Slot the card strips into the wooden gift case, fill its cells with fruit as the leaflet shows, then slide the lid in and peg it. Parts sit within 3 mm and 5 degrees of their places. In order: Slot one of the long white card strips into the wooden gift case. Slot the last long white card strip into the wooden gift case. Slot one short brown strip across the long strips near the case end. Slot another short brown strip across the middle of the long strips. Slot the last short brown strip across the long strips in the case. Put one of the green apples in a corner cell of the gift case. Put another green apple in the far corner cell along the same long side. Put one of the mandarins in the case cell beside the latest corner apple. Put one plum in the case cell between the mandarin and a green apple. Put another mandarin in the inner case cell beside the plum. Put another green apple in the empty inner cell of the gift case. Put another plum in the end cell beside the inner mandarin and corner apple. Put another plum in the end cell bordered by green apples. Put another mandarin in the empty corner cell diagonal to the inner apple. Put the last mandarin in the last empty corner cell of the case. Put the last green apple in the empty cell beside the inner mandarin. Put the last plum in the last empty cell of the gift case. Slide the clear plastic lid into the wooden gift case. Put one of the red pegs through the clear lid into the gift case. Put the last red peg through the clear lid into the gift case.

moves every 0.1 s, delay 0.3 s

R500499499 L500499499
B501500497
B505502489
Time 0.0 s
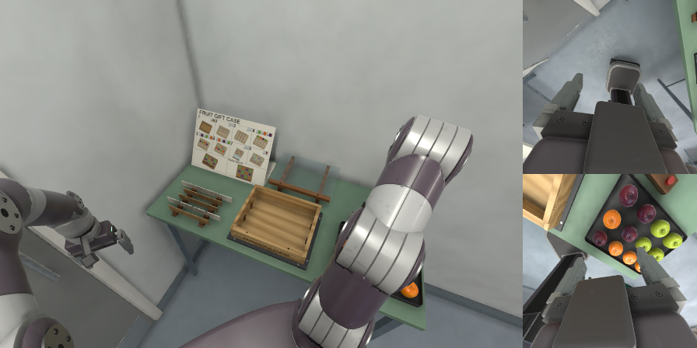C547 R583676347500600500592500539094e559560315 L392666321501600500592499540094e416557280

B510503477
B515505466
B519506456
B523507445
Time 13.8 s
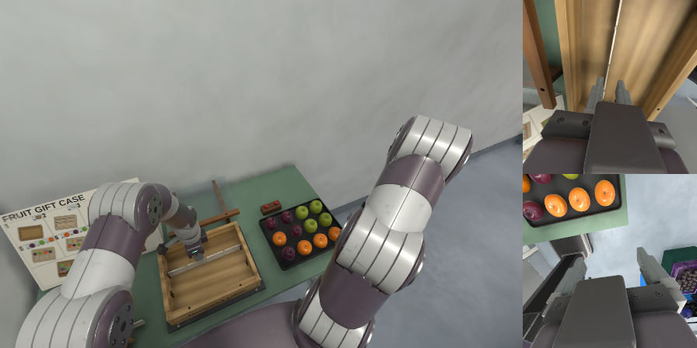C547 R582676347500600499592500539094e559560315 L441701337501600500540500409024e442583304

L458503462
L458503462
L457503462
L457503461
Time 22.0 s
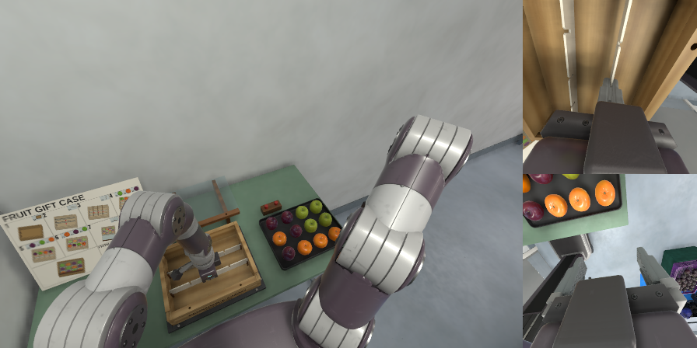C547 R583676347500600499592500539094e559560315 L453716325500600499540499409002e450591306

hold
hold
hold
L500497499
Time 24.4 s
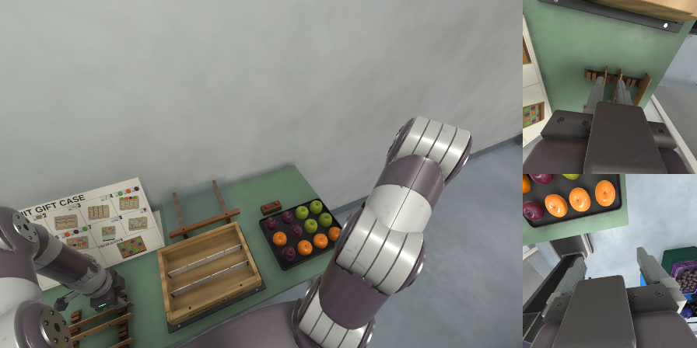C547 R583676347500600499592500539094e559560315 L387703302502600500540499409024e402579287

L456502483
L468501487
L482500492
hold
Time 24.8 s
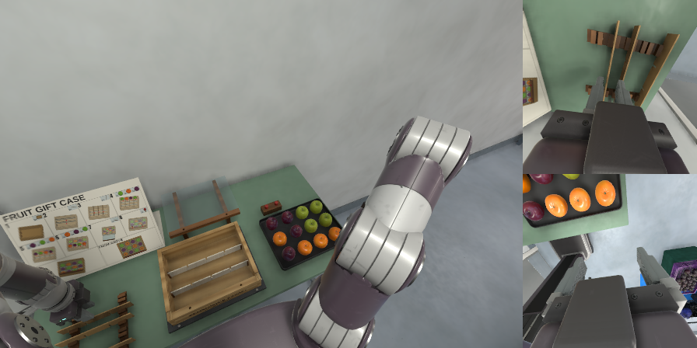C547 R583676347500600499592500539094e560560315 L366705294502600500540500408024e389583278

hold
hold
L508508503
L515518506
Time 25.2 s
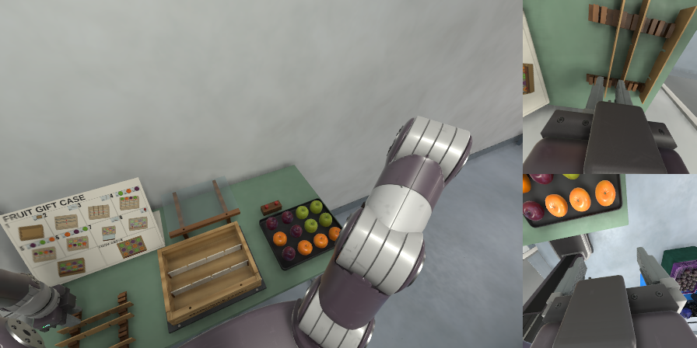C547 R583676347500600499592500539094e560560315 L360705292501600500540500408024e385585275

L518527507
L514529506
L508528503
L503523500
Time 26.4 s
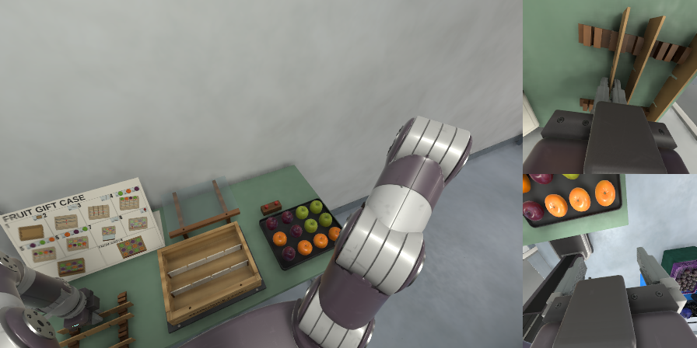C547 R583676347500600499592500539094e559560315 L366721295501600499540499408002e385598281

hold
L500486499
L501471499
L502456500500499500500
L507451502500497500500
L521459509500492499500
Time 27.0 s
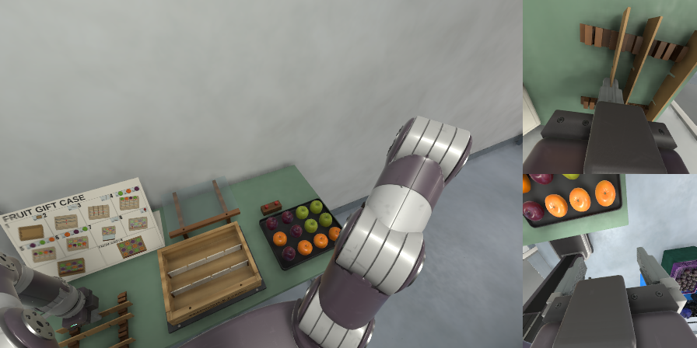C547 R583676347500600499592500539094e560560315 L367718295501600500540499409002e385596281

L537473516500487499500
L547487521500483499500
L550495522500481499500
L552499523500480499500
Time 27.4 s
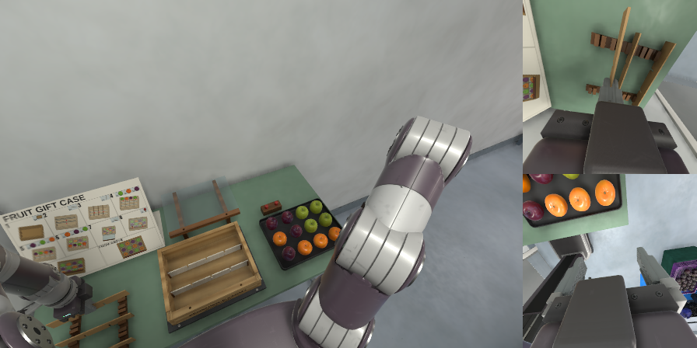C547 R583676347500600500592500539094e559560315 L372701298500600500548500412002e391580279

L552500523500481499500
L553500522500481499500
L552500522501480499500
L552499522501480499500
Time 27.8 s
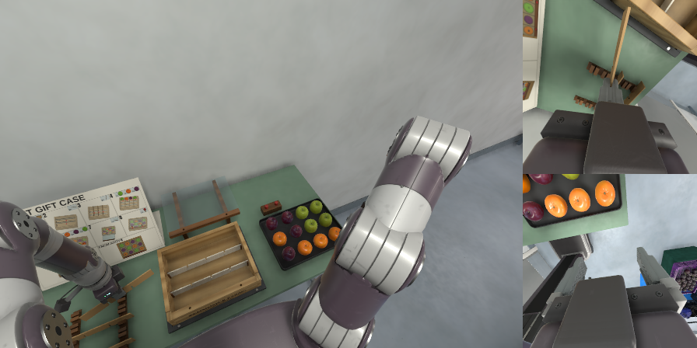C547 R583676347500600499592500539094e559560315 L392699307500600499569500428002e404576286

L552499522501481499500
L552499523500481499500
L552500523500480498500
L552500523501480498500
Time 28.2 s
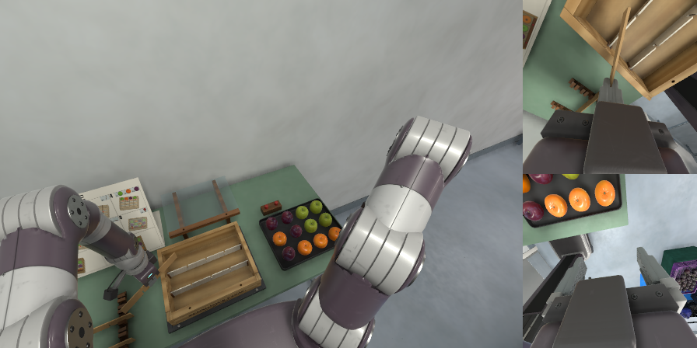C547 R583676347500600499592500539094e559560315 L413699317499600499586500450002e419575294

L551500522501481499500
L552499522501480499500
L552499522500480499500
L551499522500481499500
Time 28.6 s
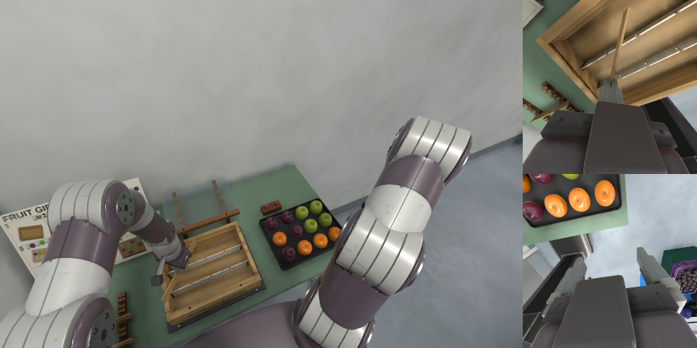C547 R583676347500600499592500539094e559560315 L434699326500600499597500475002e435576299

L550499521501481499500
L542499518501484499500
L530499512500488499500
L517499506
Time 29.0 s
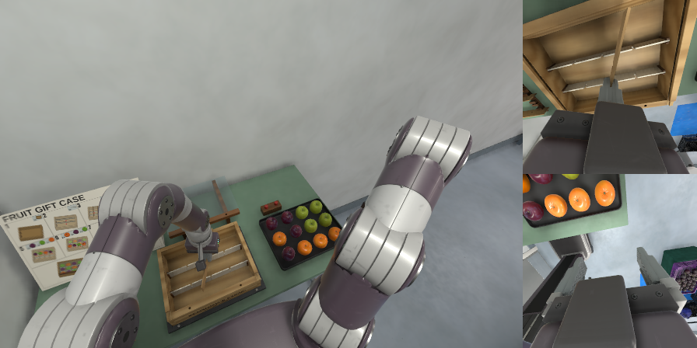C547 R583676347500600499592500539094e559560315 L455699336499600499600501503002e449580302

L506499501501498499500
L500500499
hold
hold
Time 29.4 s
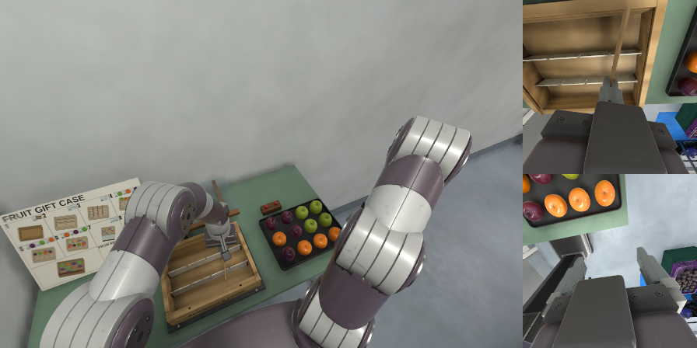C547 R582676347500600499592500539094e558560315 L465699341500600499599500517002e457583303

L500499499
L500504499
L500515499
L499520499500498500500
L499516500500497500500
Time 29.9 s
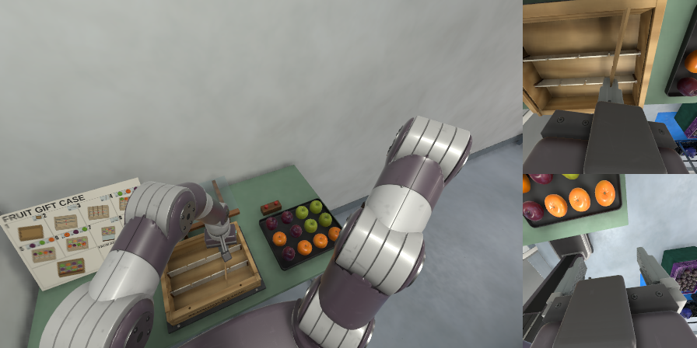C547 R582676347500600499592500539094e559560315 L465699341500600500599500517002e457583303

L499510499500493500500
L500509499500489500500
L500508499501486499500
L500508498501486499500
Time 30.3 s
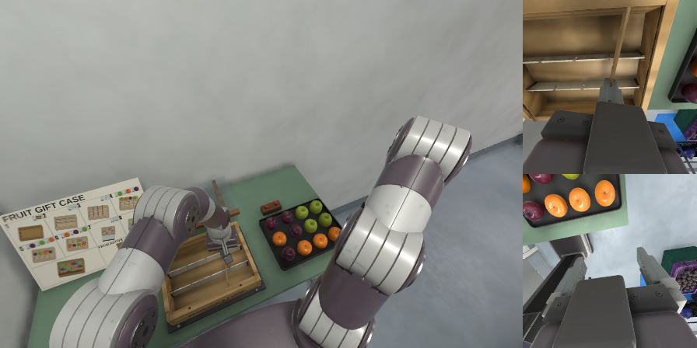C547 R582676347500600499592500539094e559560315 L465706341500600499598500519002e457588306

L499509499500489500500
L500511499
L500512499
L500511499
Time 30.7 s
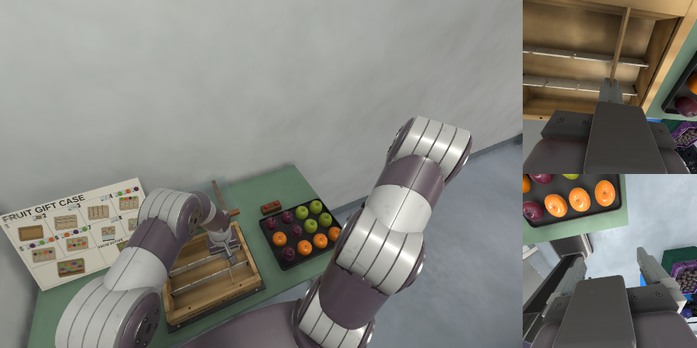C547 R582676347500600499592500539094e559560315 L465710341501600499593500536002e457591307

L499510499
L499508499
L499506498
L500502499
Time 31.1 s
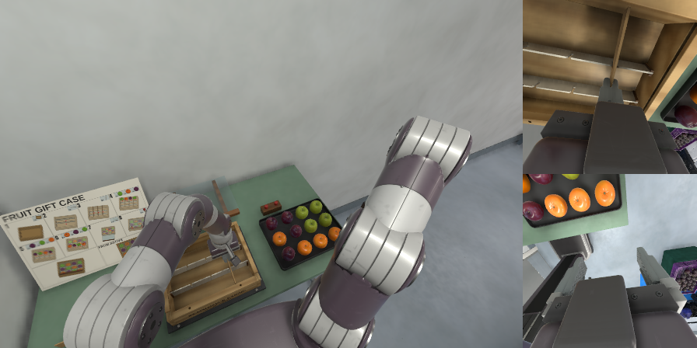C547 R582676347500600499592500539094e559560315 L465715341500600499591500541002e458596308

hold
hold
hold
L500504499
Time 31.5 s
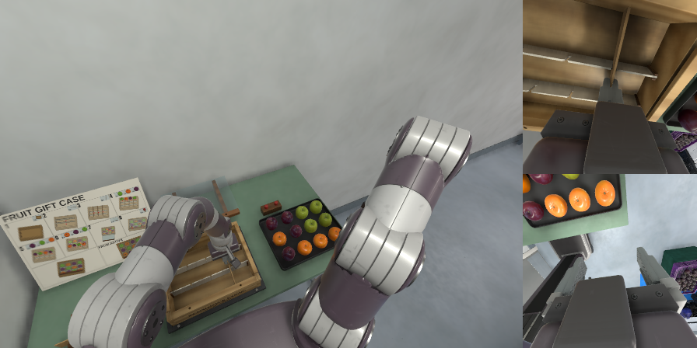C547 R582676347500600499592500539094e559560315 L465717341500600499591500540002e458598309

L500508499
L500508499
L500505499501500500522
hold
hold
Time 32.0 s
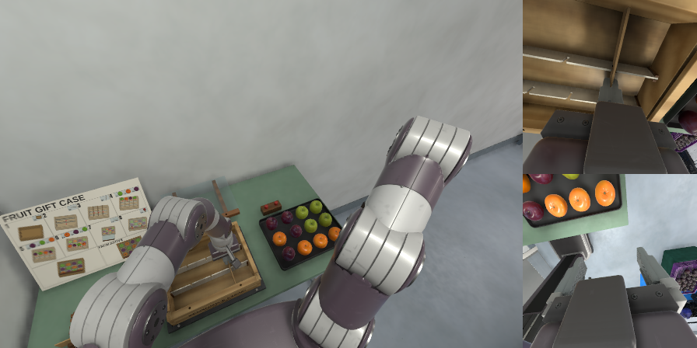C547 R583676347500600499592500539094e559560315 L465719341500600499591500541002e458600309

hold
L499497499
L499485499
L499470498
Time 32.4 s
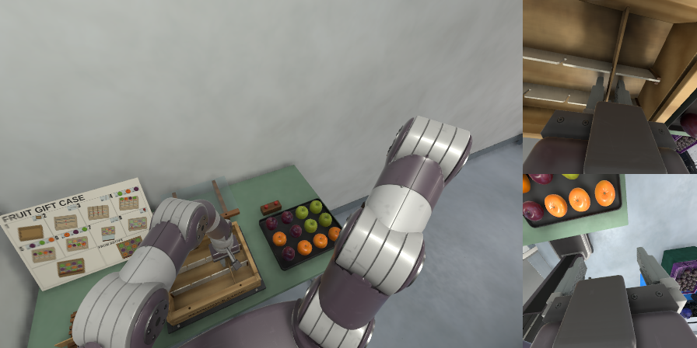C547 R582676347500600499592500539094e559560315 L465721341500600499591500541024e458601309

L496455496500501500500
L490451493500504500500
L476465486499510500500
L462484478499517500500
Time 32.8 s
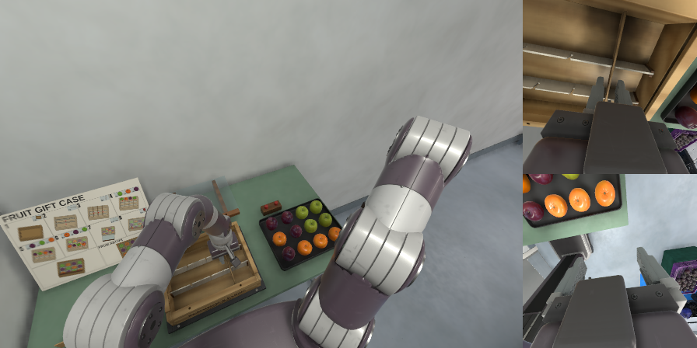C547 R582676347500600499592500539094e559560314 L465713340500600500591500540024e458596308

L454497473499520500500
L452501473499520500500
L452502473499520500500
L453502472500521501500
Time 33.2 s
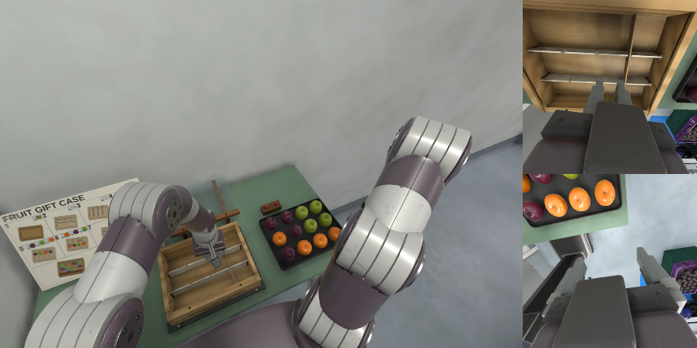C547 R582676347500600499592500539094e559560315 L454701335501600500597499524024e451582303

L453502472500521501500
L452502472500521501500
L452502473500520501500
L452502473500520501500
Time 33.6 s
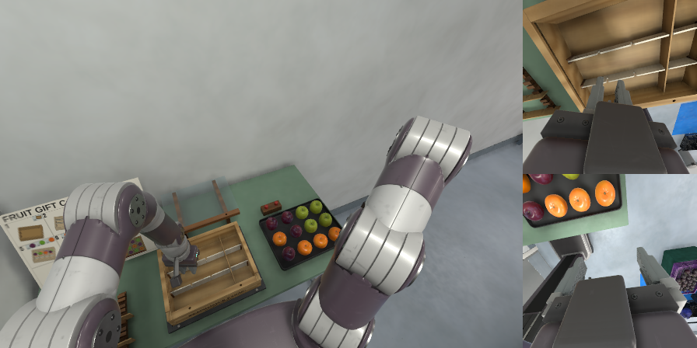C547 R583676347500600499592500539094e559560315 L435702324501600500600499495024e438578300

L453502472499520501500
L452502472500521501500
L452502472500521500500
L452502472500520501500
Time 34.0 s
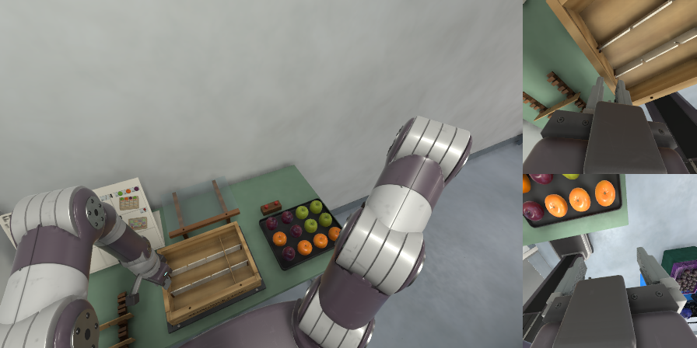C547 R583676347500600499592500539094e559560315 L416702313501600500594499467024e424577296

L452503472499520501500
L453503472499520501500
L452502472500521501500
L452501472500521501500
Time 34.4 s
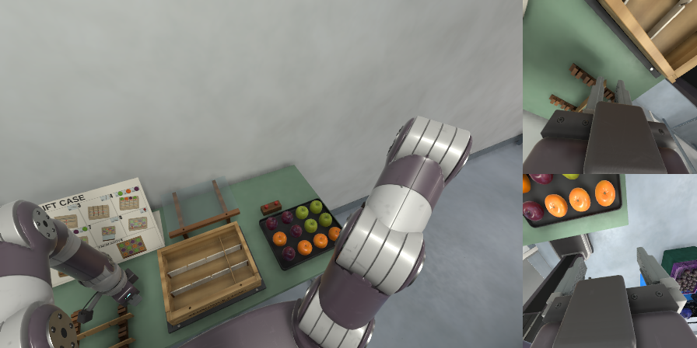C547 R583676347500600499592500539094e559560315 L397703303501600500581499441024e408578289

L452502472500520501500
L454502472499520501500
L461502476499517501500
L471500482500512501500
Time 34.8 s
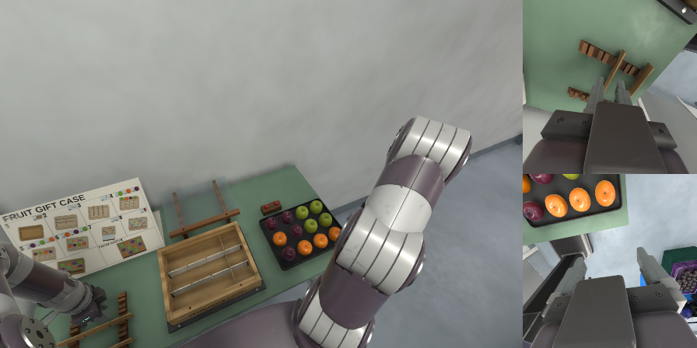C547 R583676347500600499592500539094e559560315 L378704292502600500560499420024e395580279

L484500490500507501500
hold
hold
hold
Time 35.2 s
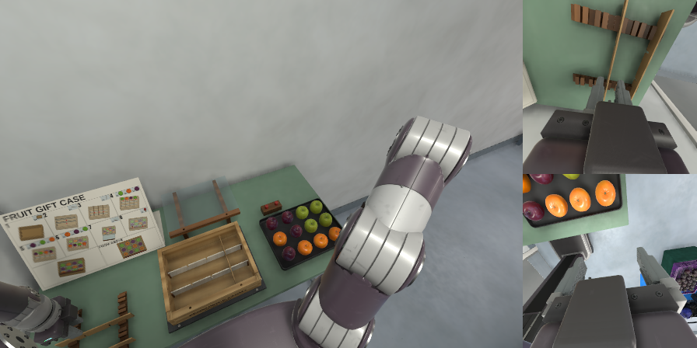C547 R583676347500600499592500539094e560560315 L364705284502600500542500409024e386582271

L508508502
L515517506
L517526507
L515530506
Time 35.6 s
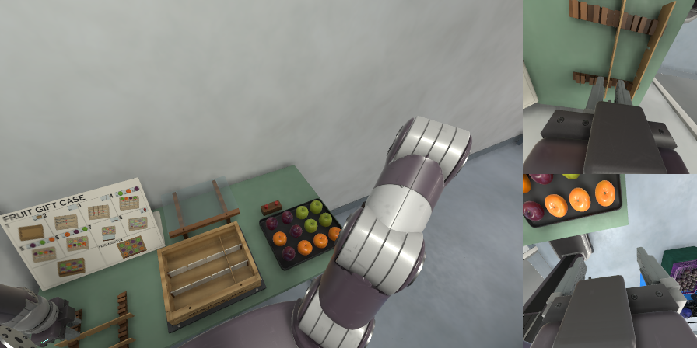C547 R583676347500600499592500539094e559560315 L364705284501600500541499409024e385583271

L509529503
L503523500
L500513499
hold
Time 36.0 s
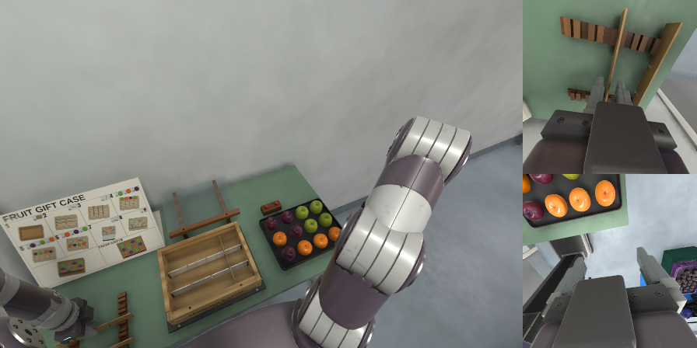C547 R583676347500600499592500539094e559560315 L370717287501600499541499409024e386590275

L500499499
L500498499500500500476
L500499499
hold
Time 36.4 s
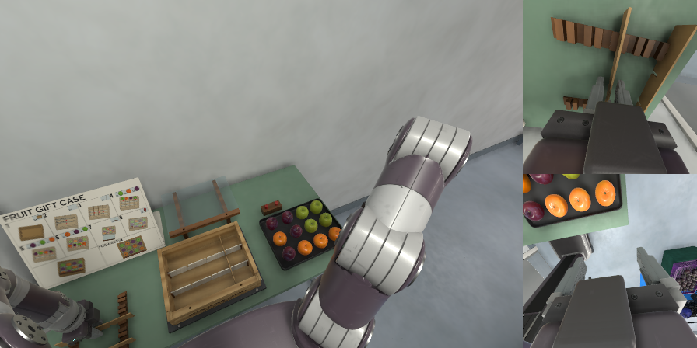C547 R583676347500600499592500539094e560560315 L370722287501600499541499409024e385596277

hold
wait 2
L500486499
L501472499
L502457500
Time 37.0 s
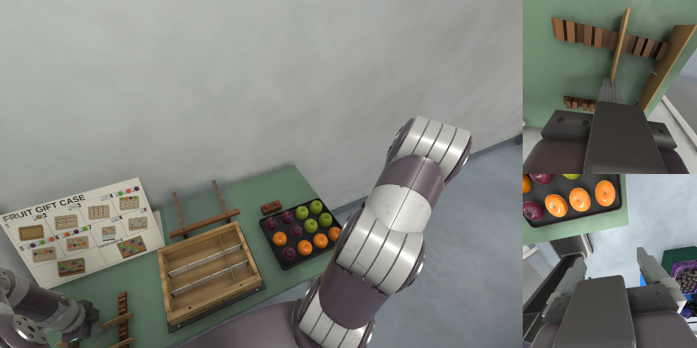C547 R583676347500600499592500539094e559560315 L370721287501600499541499409002e384596277

L506451502500498500500
L518459509500492500500
L530473517500486499500
L538487522500482499500
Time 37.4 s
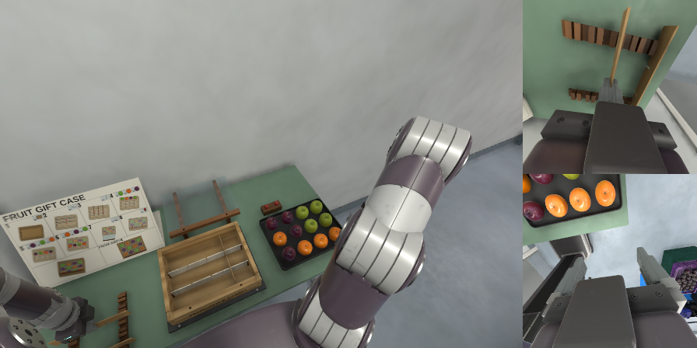C547 R583676347500600499592500539094e560560315 L371711287501600500541500409002e387587275

L541495524500481499500
L542499524500481499500
L542500524500480499500
L541500523501480499500
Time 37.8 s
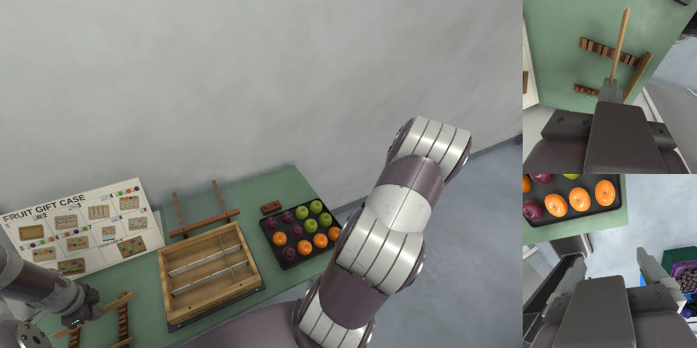C547 R583676347500600499592500539094e559560315 L380699293500600500556500417002e397575278

L541499523501481499500
L542499523501481499500
L542499523500481499500
L541500523500480499500
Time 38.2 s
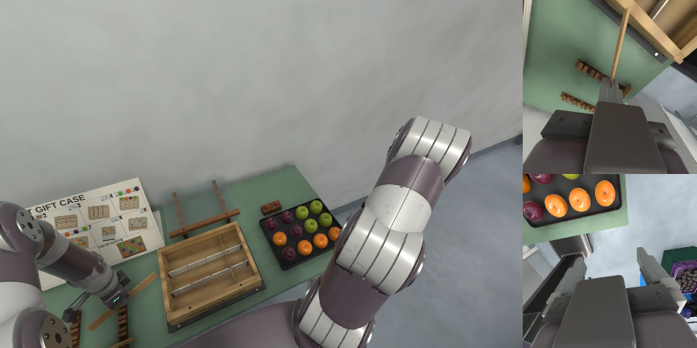C547 R583676347500600499592500539094e559560315 L397699303500600499577499436002e409574286

L541500524501480499500
L541499523501481499500
L542499523501481499500
L541499523500480499500
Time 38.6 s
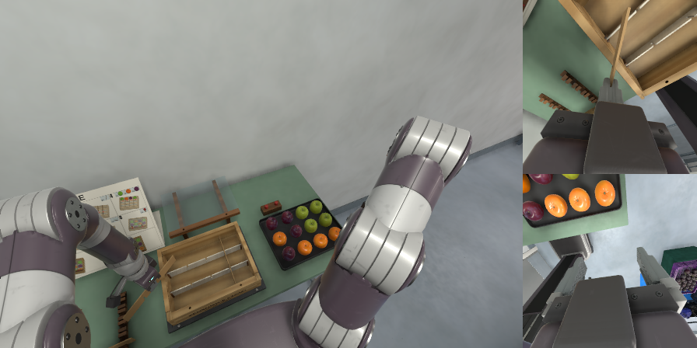C547 R583676347500600499592500539094e559560315 L414699313500600499591499459002e421575293

L541499523500480499500
L541499523501481499500
L540499522501482500500
L533499518501484500500
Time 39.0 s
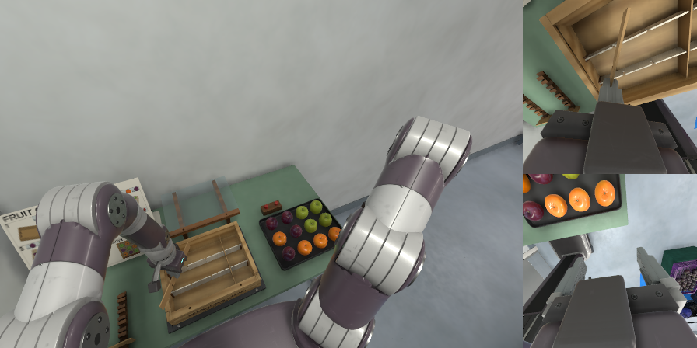C547 R583676347500600499592500539094e559560315 L430699323500600499599500486002e434576298

L525499513500488499500
L513499507500493499500
hold
L500499500
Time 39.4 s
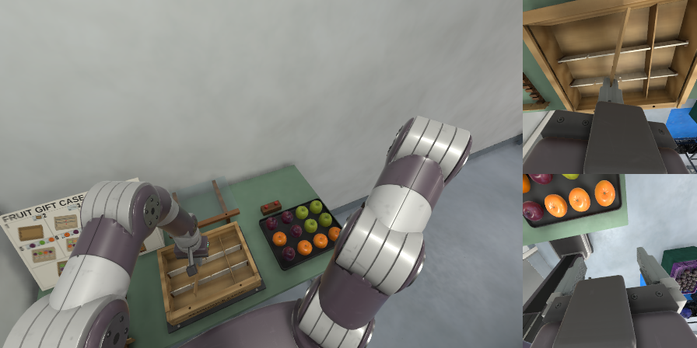C547 R583676347500600499592500539094e559560315 L446699331499600499599501511002e445579301

hold
L500501499
L500509499501500500500
L501518499
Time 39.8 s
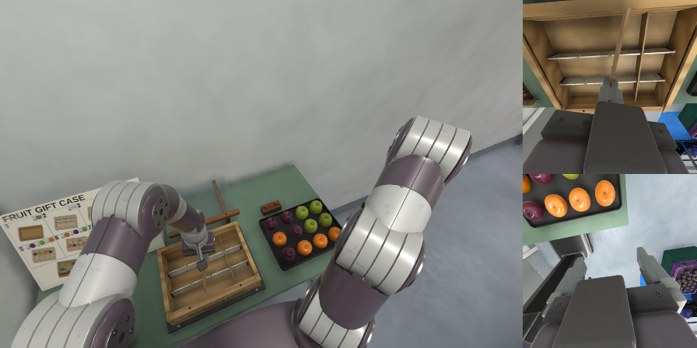C547 R583676347500600499592500539094e559560315 L449699334500600499598500518002e447579302

L500518498501498499500
L500513499501496499500
L500509499500491500500
L500509499500488500500
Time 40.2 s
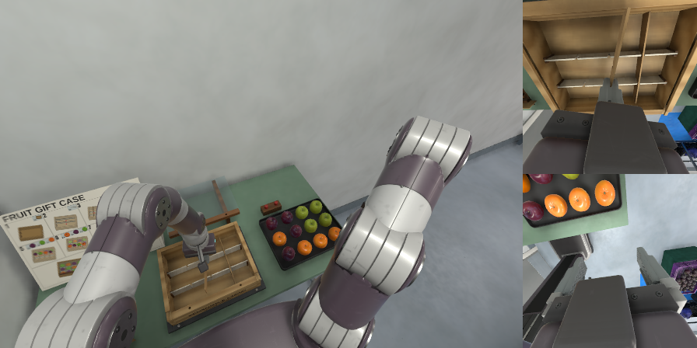C547 R583676347500600499592500539094e559560315 L449703334500600499598500518002e447583303

L499508499500486500500
L499508499501487500500
L500510498500492500500
L500512498500497500500
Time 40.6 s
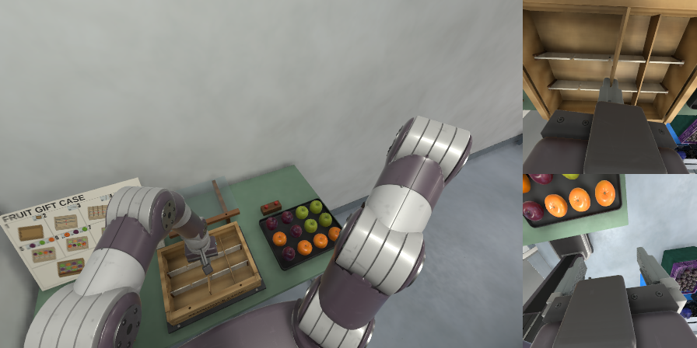C547 R583676347500600499592500539094e559560315 L450708334501600499596500529002e447587305

L500511499
L499510499
L500509499
L500508499
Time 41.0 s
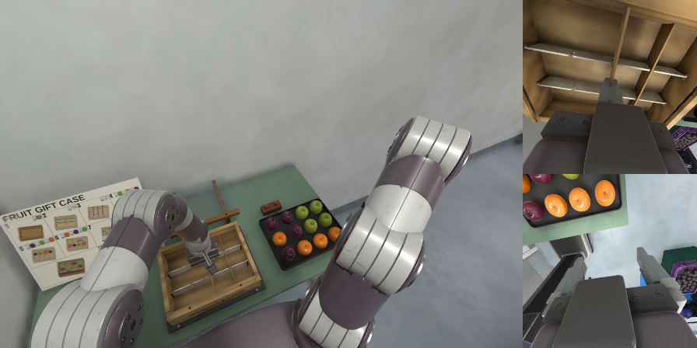C547 R583676347500600499592500539094e559560315 L450712333500600499591500541002e447591306

L500504499
L500501499
hold
hold
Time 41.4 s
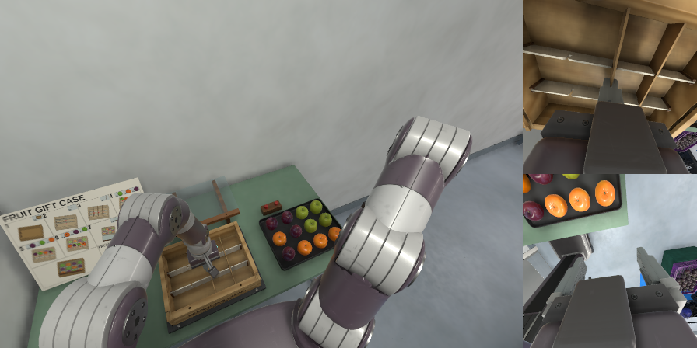C547 R583676347500600499592500539094e559560315 L450717333500600499591500541002e448594307

L500504499
L500509499
L500509499
L500505500501500500522
hold
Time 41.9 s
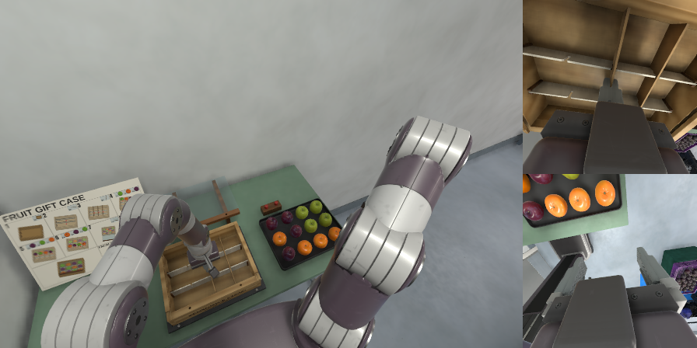C547 R583676347500600499592500539094e559560315 L450718333500600499591500541002e448595308

hold
hold
L499497498
L499485498
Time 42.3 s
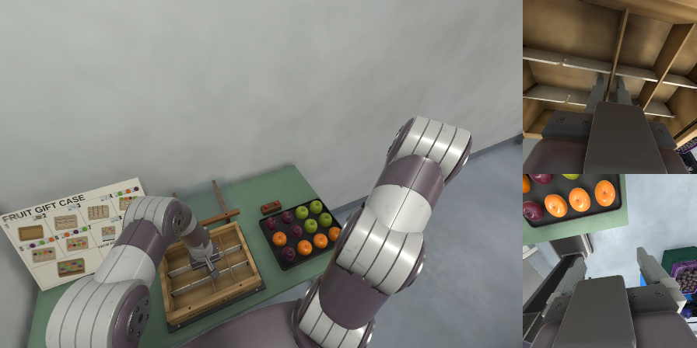C547 R583676347500600499592500539094e559560315 L450720334500600500591500541024e448598308

L499470498
L497456497500502500500
L492451493499504500500
L481464483499510500500
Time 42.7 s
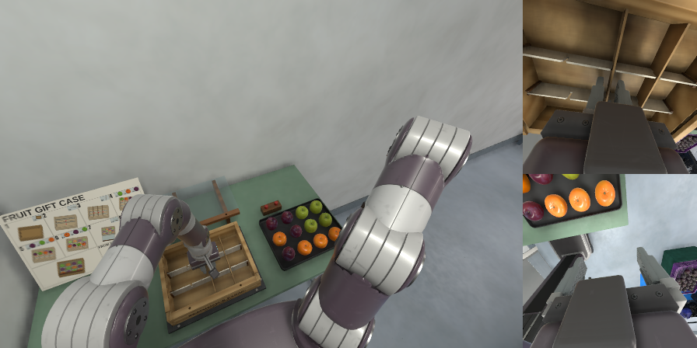C547 R583676347500600499592500539094e559560315 L450717333500600500591500541024e448595308

L470483474499517500500
Re500500499 L464498469499520500500e475489495
L463501469500520500500
L462502469500521500500
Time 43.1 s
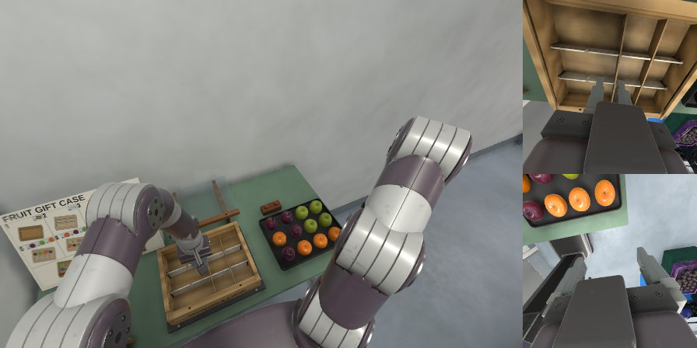C547 R582676347500600499592500539094e559560315 L444701329500600500595500531024e444580302

L463502468500521500500
L463502468499521501500
L463502468500520501500
L463503468500520501500
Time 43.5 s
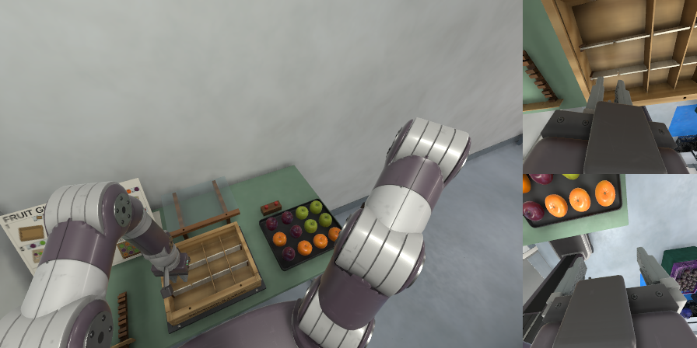C547 R583676347500600499592500539094e559561315 L430702317501600500600499502024e434577298

L463503469500520501500
Re499500500 L463502468500521500500e469502479
L463502468500520500500e469502476
Re499500500 L463502468500520500500e471503474
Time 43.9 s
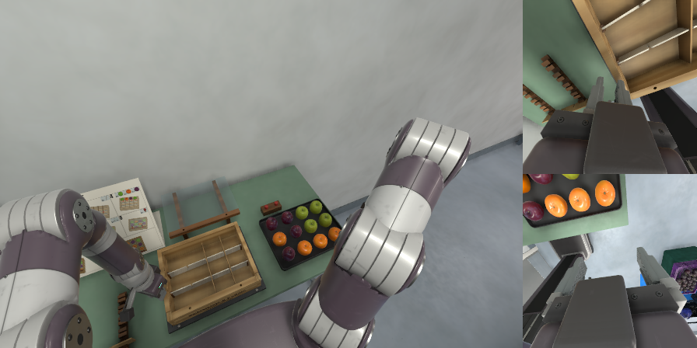C547 R583676347500600499592500539094e559561315 L415703305501600500596499473024e421576293

Re500499501 L463502467500521500500e471503474
L463503467500521501500e471503475
Re500500501 L463503467500520501500e472503475
Re500500501 L464503467499520501500e474504475
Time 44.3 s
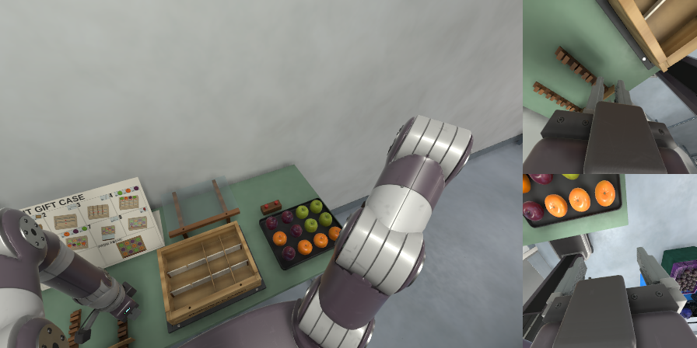C547 R583675347500600499592500539094e559560315 L400702293501600500585499447024e409576284

Re500500501 L463502467499521501500e475504473
L463502467499521501500
L464502468500520501500
L470502473500516500500
